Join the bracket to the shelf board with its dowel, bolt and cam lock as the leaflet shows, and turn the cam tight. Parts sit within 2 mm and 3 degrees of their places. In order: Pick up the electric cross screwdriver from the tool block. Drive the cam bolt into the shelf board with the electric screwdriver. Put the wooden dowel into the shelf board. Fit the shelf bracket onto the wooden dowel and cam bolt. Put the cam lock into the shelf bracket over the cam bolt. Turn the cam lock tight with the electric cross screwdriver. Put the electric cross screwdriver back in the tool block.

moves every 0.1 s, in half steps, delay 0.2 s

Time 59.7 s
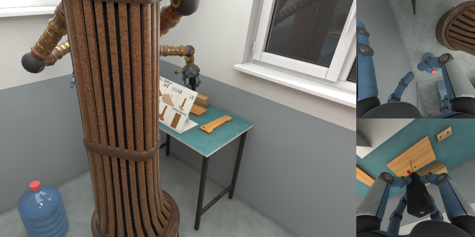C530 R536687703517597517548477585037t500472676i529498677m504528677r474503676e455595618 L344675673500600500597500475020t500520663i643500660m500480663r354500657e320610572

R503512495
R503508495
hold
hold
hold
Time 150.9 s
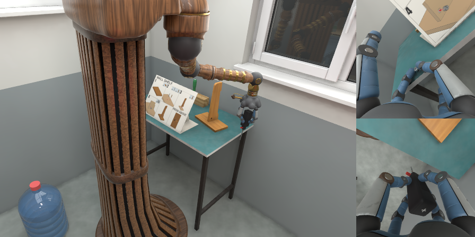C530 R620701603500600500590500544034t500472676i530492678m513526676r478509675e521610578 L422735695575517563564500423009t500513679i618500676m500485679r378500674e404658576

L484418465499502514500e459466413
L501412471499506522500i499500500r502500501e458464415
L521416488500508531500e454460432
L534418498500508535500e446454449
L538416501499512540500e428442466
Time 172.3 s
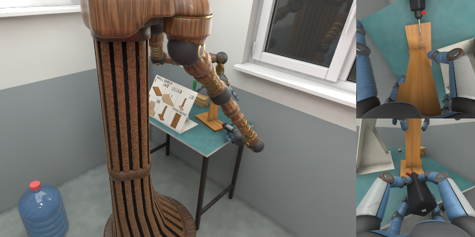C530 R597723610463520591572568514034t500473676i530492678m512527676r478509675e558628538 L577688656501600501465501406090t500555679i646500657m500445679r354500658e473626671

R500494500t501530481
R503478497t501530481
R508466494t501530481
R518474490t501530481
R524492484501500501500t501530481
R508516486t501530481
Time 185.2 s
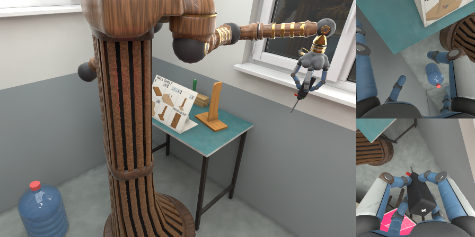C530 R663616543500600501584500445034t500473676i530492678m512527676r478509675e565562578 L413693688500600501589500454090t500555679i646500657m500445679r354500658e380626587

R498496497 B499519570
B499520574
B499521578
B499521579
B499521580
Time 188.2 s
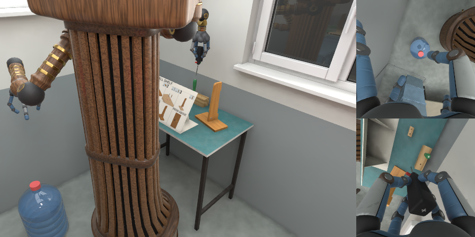C530 R548636717504600504592495540034t500473676i530492678m513526676r478509675e462574653 L279693597500600500590500545090t500555679i646500657m500445679r354500658e341626512

R518598510511492490500e503562480
R522580513508494492500e511550486
R531548517506496493500e521530499
R535524518505498497500
R528528513504498499500
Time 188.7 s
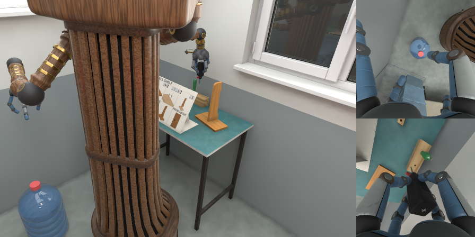C530 R553665721513598512587483546034t500473676i530492678m513526676r478509675e463593648 L279693597500600500590500544090t500555679i646500657m500445679r354500658e341626512

R517542506
R506540499
R502524499
R501510496
R501500496
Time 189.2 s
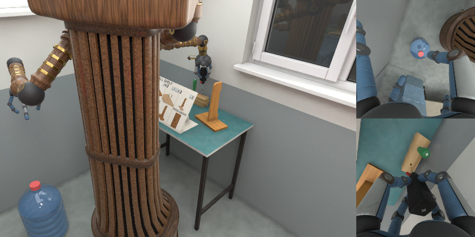C530 R559675725514598514586481547034t500473676i530492678m513526676r478509675e469598649 L279693597500600500590500545090t500555679i646500657m500445679r354500658e341626512

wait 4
R500496498
hold
hold
hold
R502502499500506500500t501530480r535495475
R502506499500514502500
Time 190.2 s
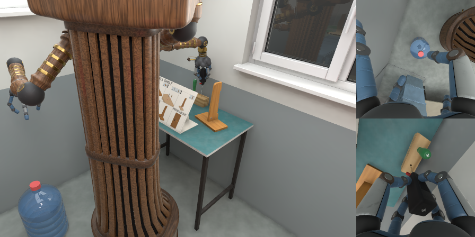C530 R559677725514598514586480547034t500473676i530492678m513526676r478509675e469599648 L279693597500600500590500544090t500555679i646500657m500445679r354500658e341626512

R504508499500518502500e507492506
R504508499501518502500e505492505
R502512499501514502500e506500501
R502514499500508500500e504504499
R502516499500504500500
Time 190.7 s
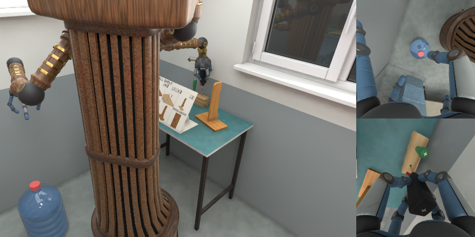C530 R559679725515598513592482536034t500473676i530492678m513526676r478509675e471598649 L279693597500600500590500544090t500555679i646500657m500445679r354500658e341626512

R501520496
R501528496
R500538498
R500544498
R501544496
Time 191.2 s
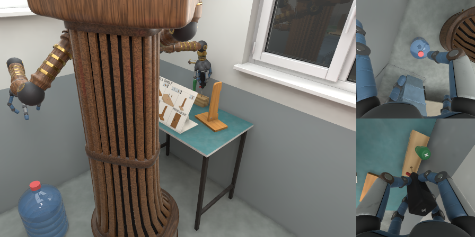C530 R560686725515598512593482532034t500473676i530492678m513526676r478509675e472601649 L279694597500600500590500545090t500555679i646500657m500445679r354500658e341626512

R501532496
R501520496e504504499
R501512496
R500506498
R500502498
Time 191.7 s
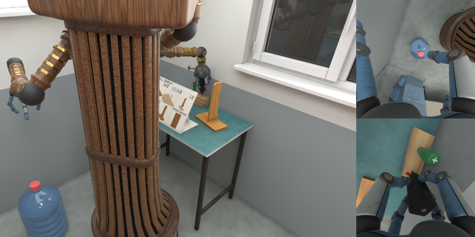C530 R560697725515598512593482532034t500473676i530492678m513526676r478509675e475606647 L279693597500600500590500544090t500555679i646500657m500445679r354500658e341626512

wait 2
R501498496t501523486i460504475m494466479r528496482
Rt500508496i485501494m497487495r510498495
Rt500499500i500500501m500500501r499500500
Rt500499500i501500500m500501500
Rt500499499i501500499m500501499r498500499
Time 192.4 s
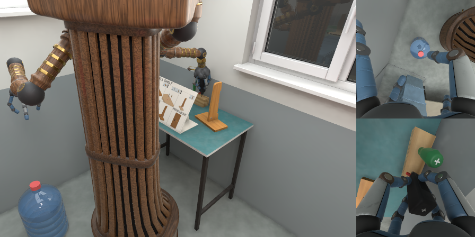C530 R560698725515598512593482532035t500472677i531492678m513527676r478509675e475606647 L279693597500600500590500544090t500555679i646500657m500445679r354500658e341626512

R502500499t500498500i501500499m499501499r498500500
R502500499t500494500i505502499m497507500r492498501
Rt500491501i506505500m492510501r488495502
Rt500493502i505507501m490508502r489493503
Rt500497502i502505501m492504502
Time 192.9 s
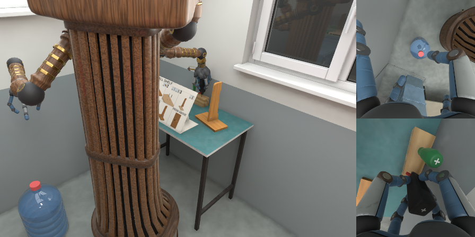C530 R560698726515598512593482532043t500468677i534492678m512530677r474509676e476606647 L279694597500600500590500545090t500555679i646500657m500445679r354500658e341626512

Rt500500501i500503500m495502501r496496501
Ri500502500m497501500
R500496498
R500480498m499500500
R503460497
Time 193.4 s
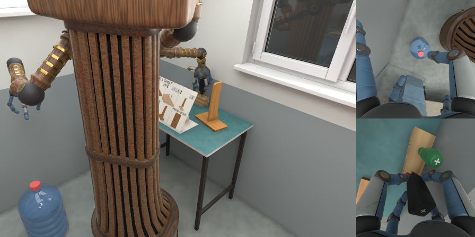C530 R560698725515598512593482532058t500461679i539499679m501539679r462501678e476606647 L279694597500600500590500545090t500555679i646500657m500445679r354500658e341626512

R501434496
R501414496e479460511
R500412498e482456514
R502426499e489464512
R502448499e494476509
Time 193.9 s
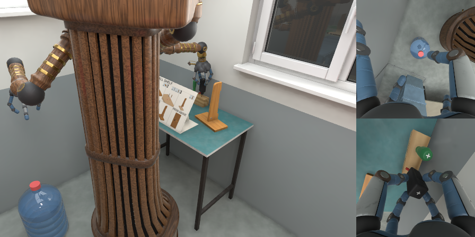C530 R559684725515598512593482532058t500462679i539500679m500539679r462501678e472600649 L279693597500600500590500545090t500555679i646500657m500445679r354500658e341626512

R502468499e497484505
R503484497
hold
hold
hold
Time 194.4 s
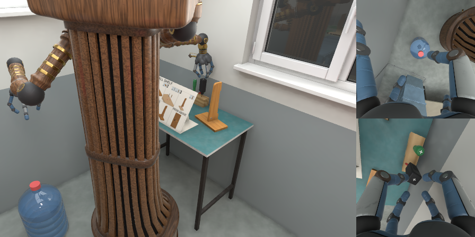C530 R560672725515598512593482532058t500462679i539500679m500539679r462501678e469594651 L279693597500600500590500544090t500555679i646500657m500445679r354500658e341626512

hold
hold
hold
hold
hold
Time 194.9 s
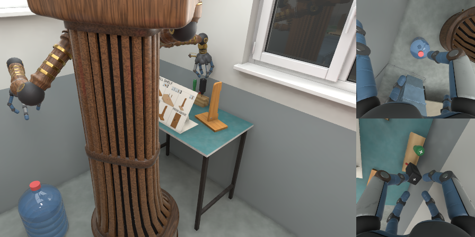C530 R559672725515598512593482532058t500462679i539500679m500539679r462501678e469594651 L279694597500600500590500545090t500555679i646500657m500445679r354500658e341626512

hold
hold
hold
hold
hold
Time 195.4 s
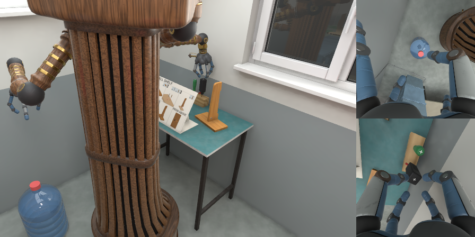C530 R559672725515598512593482532058t500462679i539500679m500539679r462501678e469594651 L279693597500600500590500545090t500555679i646500657m500445679r354500658e341626512

done
